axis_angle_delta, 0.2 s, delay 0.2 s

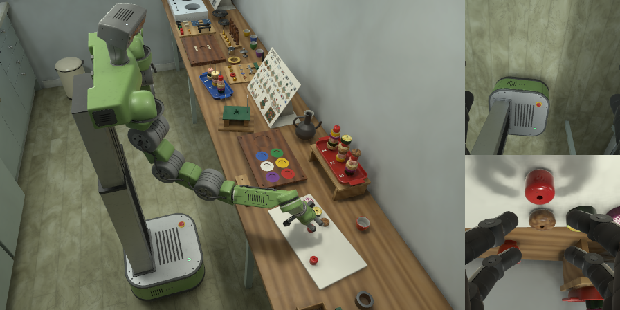R 658 -468 939, 57 9 -82, -17 98 -1, 41, tips 19 -28 147, 18 29 147, -18 28 147, -18 -28 147. L 95 749 1008, 0 0 -100, 100 10 0, 126, tips 18 74 147, 18 -74 147, -18 -74 147, -18 74 147. Base. Camera 112 -1164 2141, 19 68 -71, 96 -28 0

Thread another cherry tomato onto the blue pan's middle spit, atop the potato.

right position: 1.0 0.1 -2.2; gripper: 3.7; thumb: 0.0 0.3 0.0; index: 0.0 -0.3 0.0; middle: 0.0 -0.4 0.0; ring: 0.0 0.3 0.0
left position: 0.0 0.0 0.0
base: 0.0 0.0 0.0
